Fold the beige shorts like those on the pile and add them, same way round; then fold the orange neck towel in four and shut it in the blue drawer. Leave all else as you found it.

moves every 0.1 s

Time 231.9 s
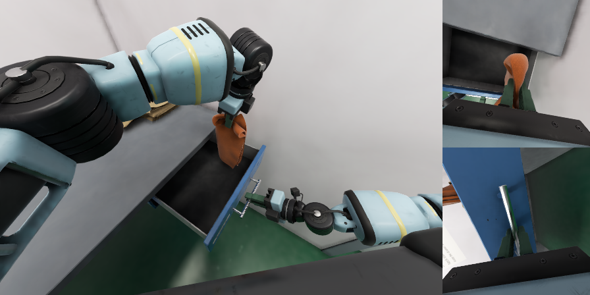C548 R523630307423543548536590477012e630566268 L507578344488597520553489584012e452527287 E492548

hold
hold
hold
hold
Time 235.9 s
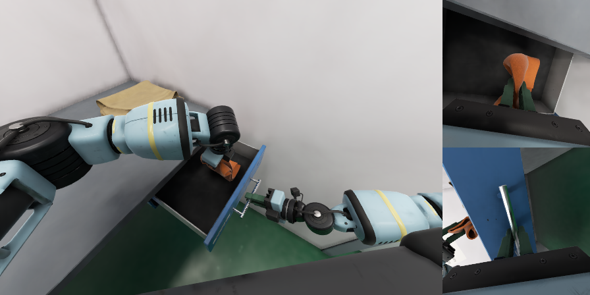C548 R523630307423542548536591477012e629566269 L496607327492596527552481583012e427547288 E492548

L493517488502500499500
L490521484502500499500
L489525481502500498500
L488525481502499498500
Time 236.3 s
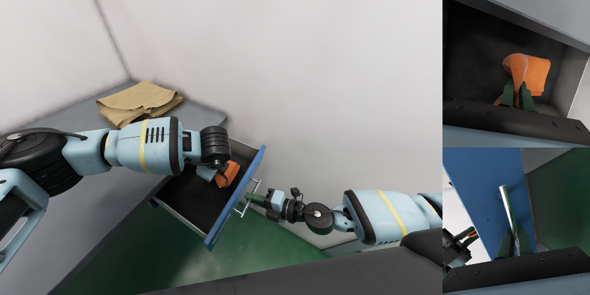C548 R523630307423542548536591477012e629566269 L492616321494595530552478582012e421552286 E492548

L489525482502499499500
L490524483502500499500
L490523485502500498500e487510494
L492520487502500498500
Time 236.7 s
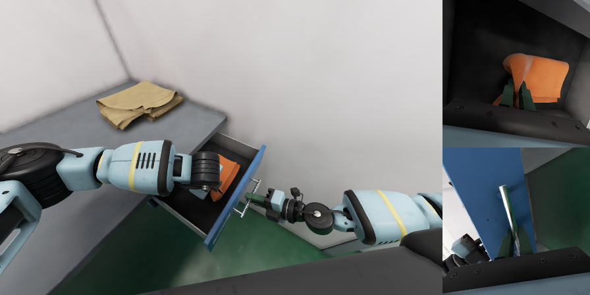C548 R523630307423542548536591477012e629566269 L487626314496595532552475582012e415558284 E492548

L494516489
L496512492501500499500
L497509495
L498506497
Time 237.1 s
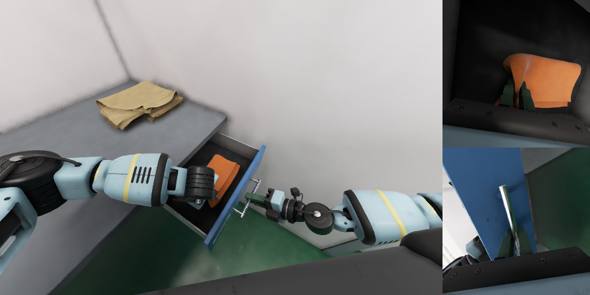C548 R523630307423542548536591477012e629566269 L485632310497594533551473581012e412562282 E492548

L499503499501500500500
hold
hold
hold
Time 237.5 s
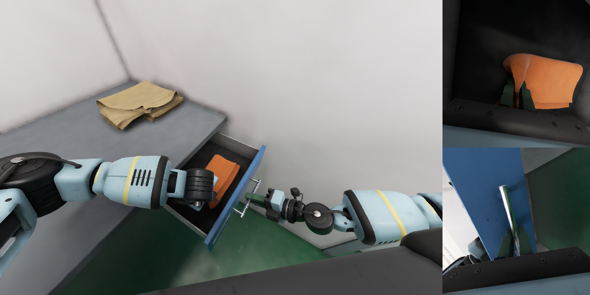C548 R523630307423543548536591477012e629566269 L485633310497594534551472581012e412562282 E492548

L498498496497500502540
L495497492493499504540
L495496491492499505536
L495496492493500505500
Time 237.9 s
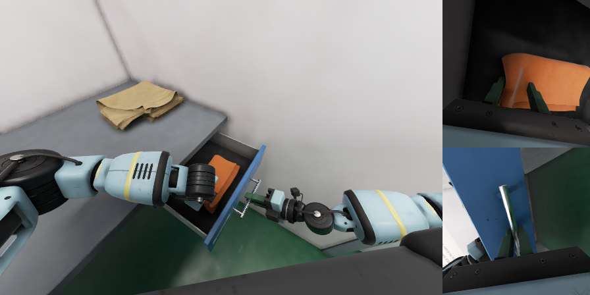C548 R523630307423543548536591477012e629566269 L483632307491596525552483583054e413561282 E492548

L497495495493500505500
L498493497494500504500
L499488498496500503500
L500483499497500502500
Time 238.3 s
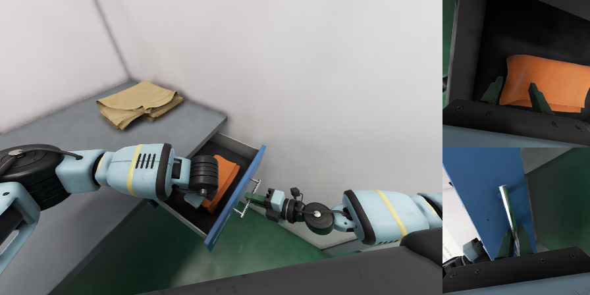C548 R523630307423543548536591477012e629566269 L482628305486597518553492584055e415559283 E492548

L501477502e500485503
L502472503e499482503
L502467504e500480503
L503464504
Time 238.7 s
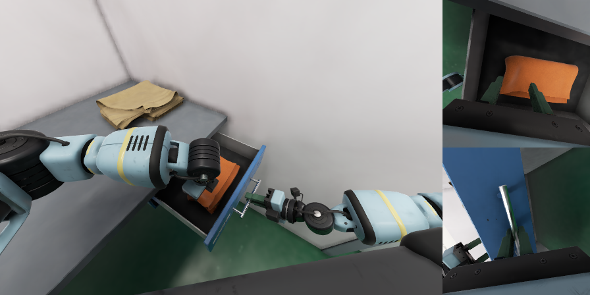C548 R523630307423543548536591477012e629566269 L483615307486597517553493584055e415551285 E492548

L503464505
L503466506
L502472505
L501478503
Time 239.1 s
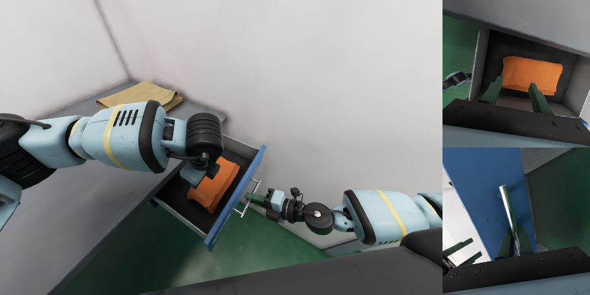C548 R523630307423542548536591477012e629566269 L484601309486597517553493584055e416544286 E492548

L500487502
hold
hold
hold
R497498505 L498494498500501500500
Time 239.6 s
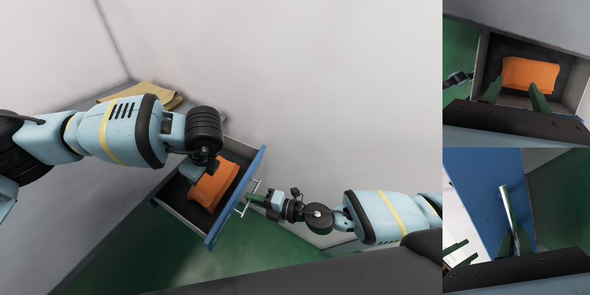C548 R523630307423542548536591477012e629566269 L484599309486598517553493584055e416542286 E492548

R492498508 L495486495500503500500
R488498511 L493482493500504500500
R486498512 L492483492499505500500
R485498513 L491482492499505501500
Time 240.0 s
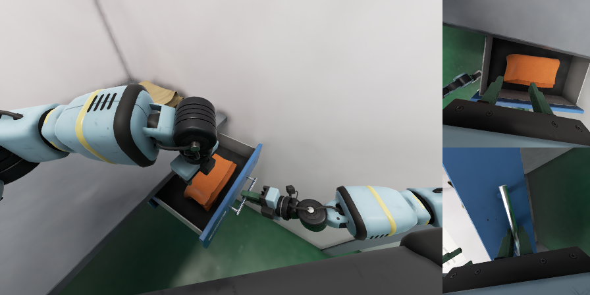C548 R519630310423543548536590477012e626566273 L481592306487598518558493581055e412539284 E492548

R484498513 L489482492499506501500
R482498514 L488482491499506500500
R481498515 L486481490499506500500e483485492
R479498516 L484481490499507501500e482485491
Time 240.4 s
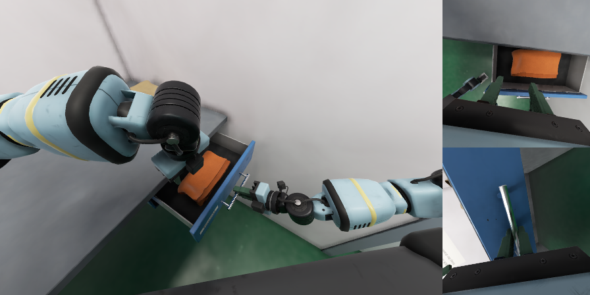C548 R512630314423543548536590477012e620568279 L476584302488598518565494576055e406534282 E492548

R479498517 L483482489499508501500e481489490
R478498517 L480483488499508501500e480492489
R478498517 L478485488499507501500e480486486
R477497518 L477485488499507501500e476480482
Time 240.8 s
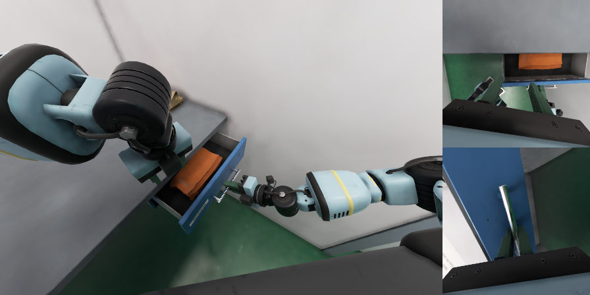C548 R503630320423543548536590477012e612568286 L467577297488598518573496568055e397529277 E492548

R477497518 L476486488499508501500e476484481
R477497518 L474488487499508501500
R477497518 L473488487499508500500
R478497517 L472490487499508500500
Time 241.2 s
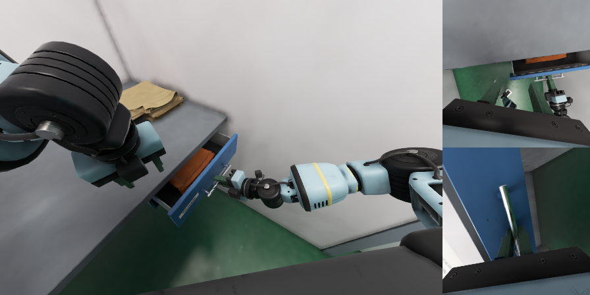C548 R494630326423543548536590476012e602569292 L457571292490598519581497559055e386525268 E492548

R479497517 L471492487499507501500
R479497516e478497512 L471493487499507501500
R480497516 L471494488499507501500
R481497515 L471496488499506501500
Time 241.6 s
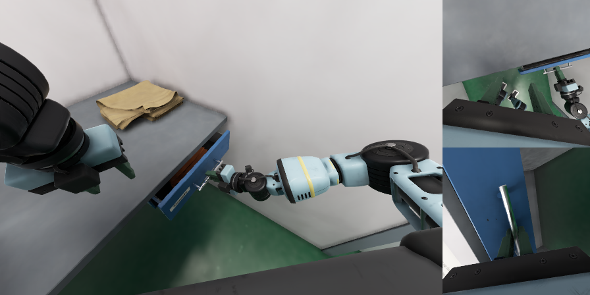C548 R485630331423543547536590476012e594568296 L444568286491598519587498549055e375526256 E492548

R483497514 L472497488499505501500
R485497513 L473498489499505501500
R486497513 L473498490500505501500
R487497512 L474499490500505500500e483504467
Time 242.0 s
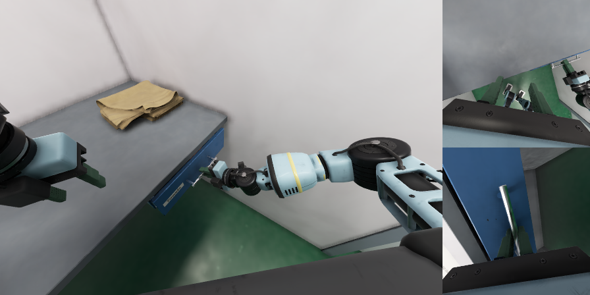C548 R479630335423543547536590476012e587569299 L432566281491598519591500542055e366529244 E492548

R489497511 L477500491499504500500
R493497508 L486500495
hold
hold
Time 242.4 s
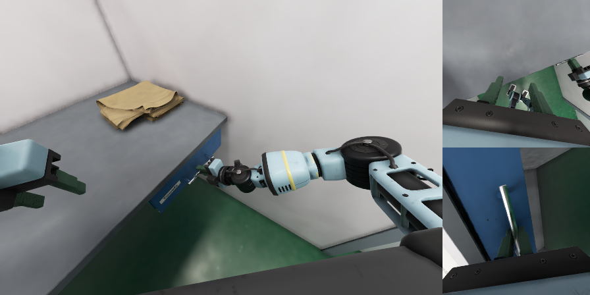C548 R476630337423543547536590476012e584569299 L426566278492598519592500539055e362530235 E492548

hold
hold
R498497505
R497497506
R496497506
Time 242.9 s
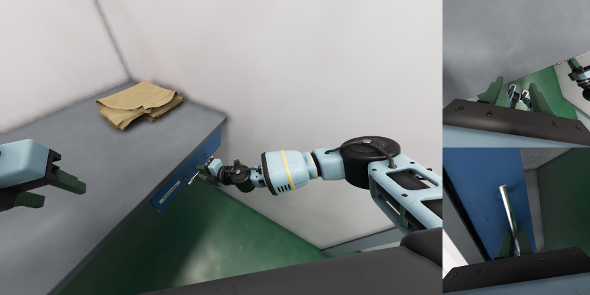C548 R475630338423543547535590476012e583569300 L426566279492598519592500539055e362530236 E492548

R495497507 L500500500
R495497507
R496497506
R497497506
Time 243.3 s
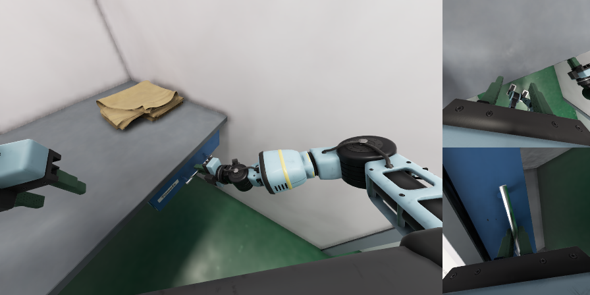C548 R474630339423543547535590476012e582569300 L426566278492598519592500539055e362530236 E492548

R497497506
R497497506
R497497506
R497497505
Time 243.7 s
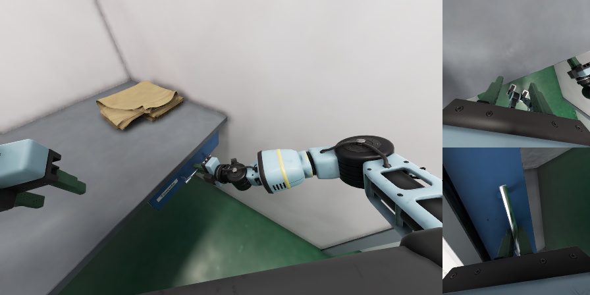C548 R473630339423543547535590476012e581569300 L426566278492598519592500539055e362530236 E492548

R497497505
R497497506
R496497506
R500500500500500500500
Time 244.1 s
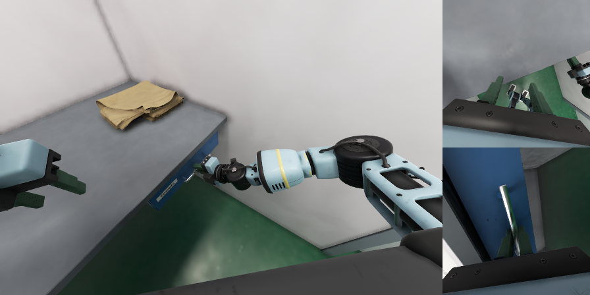C548 R472630340423543547536590476012e580569300 L426566279492598519592500539055e362530236 E492548

hold
hold
hold
hold
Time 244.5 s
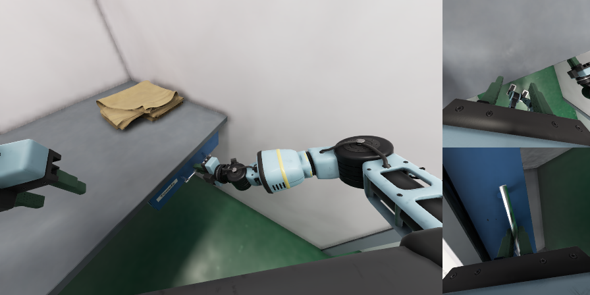C548 R473630339423543547535590476012e581569300 L426566278492598519592500539055e362530236 E492548

hold
R499500500500500500524
hold
hold
hold
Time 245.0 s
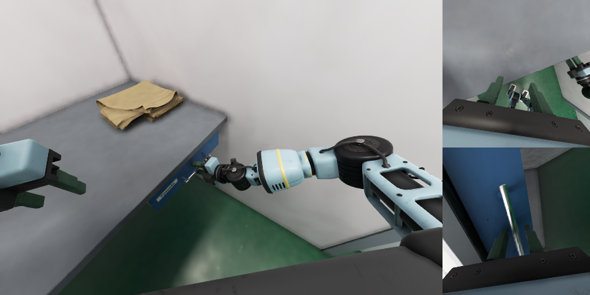C548 R472630339423543547535590476036e581569300 L426566278492598519592500539055e362530235 E492548

hold
R501500500
R503499499
R506497497
R509495495
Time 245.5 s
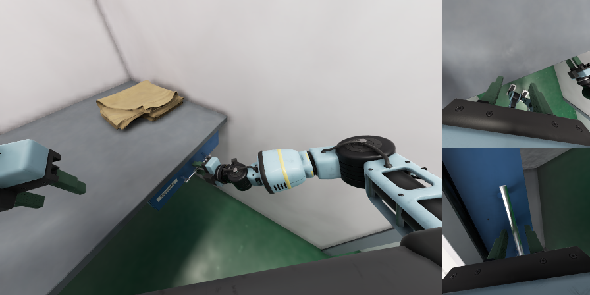C548 R474629339423543547536590476036e582568300 L426566278492598519592500539055e362530235 E492548

R513493492
R516491490
R519487489
R520482488
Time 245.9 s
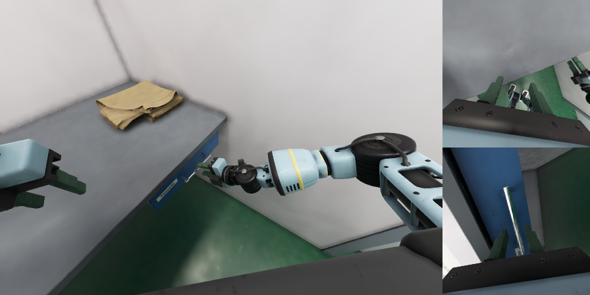C548 R480625335423543547536590476036e589565299 L426566278492598519592500539055e362530235 E492548

R521479487
R521478487
R520479488
R518481490e518481495
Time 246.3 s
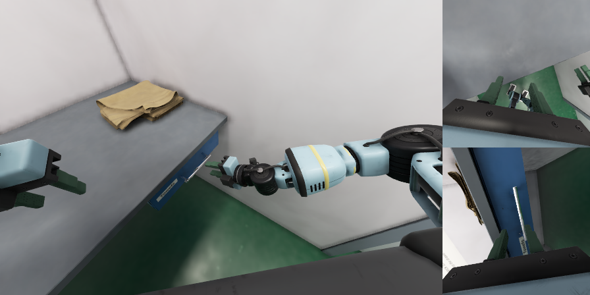C548 R489616329423543547536590477036e600557297 L426566278492598519592500539055e362530235 E492548

R513485492
R509490494
R505495497
hold
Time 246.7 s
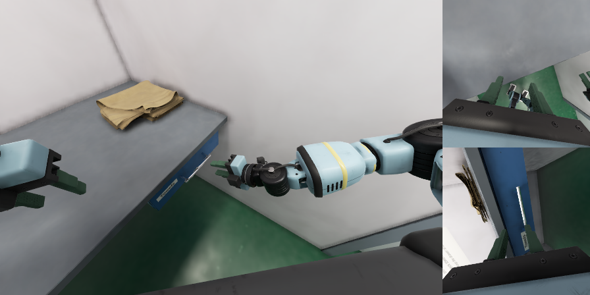C548 R494611326423543547536591477036e604553295 L426566278492598519592500539055e362530235 E492548

hold
hold
hold
hold
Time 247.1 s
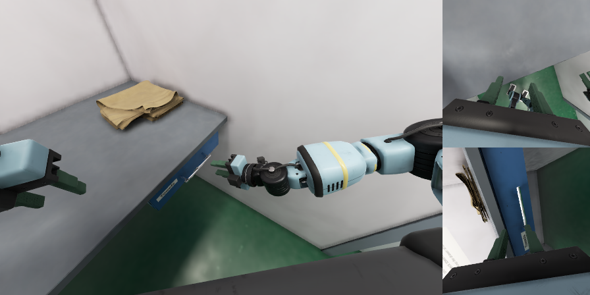C548 R494611326423543547536590477036e604553295 L426566278492598519592500539055e362530235 E492548

hold
hold
hold
hold
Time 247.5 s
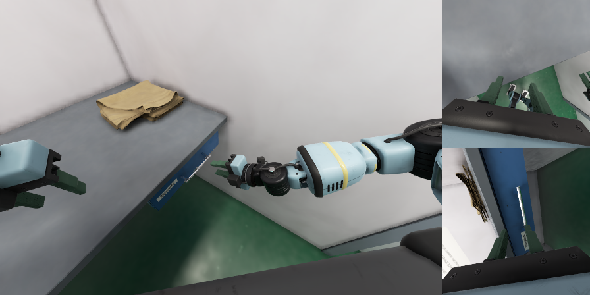C548 R494611326423543547536590477036e604553295 L426566278492598519592500539055e362530235 E492548

done
